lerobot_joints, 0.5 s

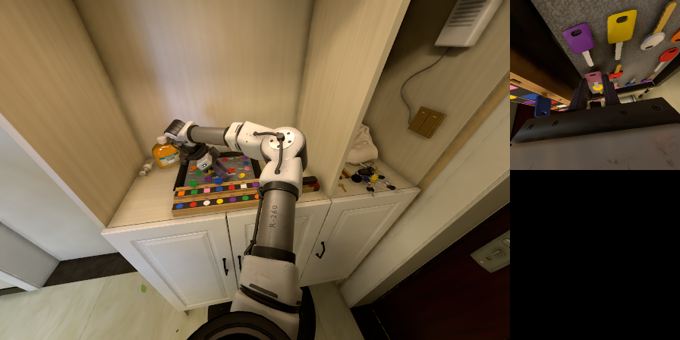R joints 31 112 -101 87 -89 108 -37, 794 -10 33, 1 -56 -83, 100 -3 3, 26. Torso joints 686. Base. Head -12 38. Camera 255 -18 457, 77 -17 -61, -21 -98 0
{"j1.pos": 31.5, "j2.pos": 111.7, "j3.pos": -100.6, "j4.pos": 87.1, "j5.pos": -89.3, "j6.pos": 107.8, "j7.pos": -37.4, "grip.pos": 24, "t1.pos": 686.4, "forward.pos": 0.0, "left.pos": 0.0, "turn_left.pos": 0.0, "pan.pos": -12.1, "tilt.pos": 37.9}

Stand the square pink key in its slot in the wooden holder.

{"j1.pos": 38.6, "j2.pos": 112.1, "j3.pos": -93.2, "j4.pos": 93.3, "j5.pos": -86.7, "j6.pos": 101.3, "j7.pos": -21.2, "grip.pos": 0, "t1.pos": 686.4, "forward.pos": 0.0, "left.pos": 0.0, "turn_left.pos": 0.0, "pan.pos": -12.2, "tilt.pos": 37.9}
